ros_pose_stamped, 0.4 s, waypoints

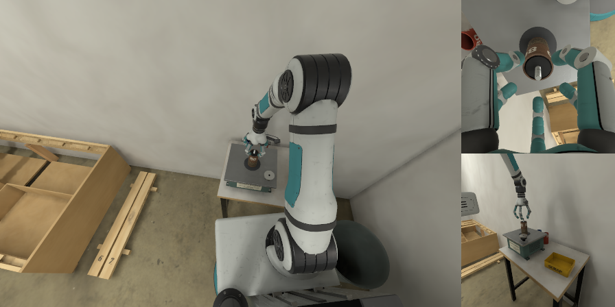R 556 -2 304, 0 0 -100, -5 100 0, 67, tips 0 -42 147, 40 -13 147, 24 34 146, -24 34 146, -40 -13 146. Base. Camera 15 180 1061, 57 -5 -82, -9 -100 0
pose: {position: {x: 0.5558, y: -0.0019, z: 0.3042}, orientation: {x: 0.026, y: -1.000, z: 0.000, w: 0.002}}
gripper: {position: 0.0674}
thumb: {thumb_x: 0.0000, thumb_y: -0.0419, thumb_z: 0.1468}
index: {index_x: 0.0398, index_y: -0.0131, index_z: 0.1470}
middle: {middle_x: 0.0244, middle_y: 0.0339, middle_z: 0.1461}
ring: {ring_x: -0.0245, ring_y: 0.0335, ring_z: 0.1460}
little: {little_x: -0.0396, little_y: -0.0128, little_z: 0.1462}
base: {forward: 0.0000, left: 0.0000, turn_left: 0.000}

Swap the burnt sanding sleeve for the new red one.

pose: {position: {x: 0.5554, y: -0.0018, z: 0.2470}, orientation: {x: 0.026, y: -1.000, z: 0.000, w: 0.000}}
gripper: {position: 0.0675}
thumb: {thumb_x: 0.0000, thumb_y: -0.0415, thumb_z: 0.1463}
index: {index_x: 0.0397, index_y: -0.0131, index_z: 0.1470}
middle: {middle_x: 0.0245, middle_y: 0.0340, middle_z: 0.1461}
ring: {ring_x: -0.0246, ring_y: 0.0336, ring_z: 0.1460}
little: {little_x: -0.0403, little_y: -0.0131, little_z: 0.1462}
